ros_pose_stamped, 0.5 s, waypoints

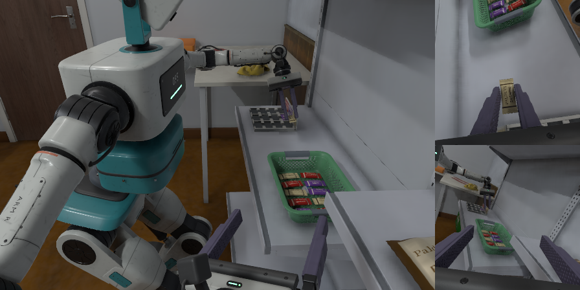R 399 -338 250, 30 95 -7, 92 -27 27, 128. L 482 427 98, 26 -53 -81, -97 -13 -22, 27. Base. Camera 364 -694 589, -14 86 -50, 99 16 -1
right_pose: {position: {x: 0.3992, y: -0.3381, z: 0.2505}, orientation: {x: -0.525, y: -0.508, z: -0.601, w: 0.324}}
right_gripper: {position: 0.1280}
left_pose: {position: {x: 0.4823, y: 0.4270, z: 0.0983}, orientation: {x: 0.694, y: -0.650, z: 0.288, w: 0.110}}
left_gripper: {position: 0.0271}
base: {forward: 0.0000, left: 0.0000, turn_left: 0.000}

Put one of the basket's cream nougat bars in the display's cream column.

right_pose: {position: {x: 0.3994, y: -0.3379, z: 0.2504}, orientation: {x: -0.526, y: -0.508, z: -0.601, w: 0.323}}
left_pose: {position: {x: 0.4733, y: 0.5212, z: 0.0652}, orientation: {x: 0.698, y: -0.646, z: 0.296, w: 0.089}}
left_gripper: {position: 0.0231}
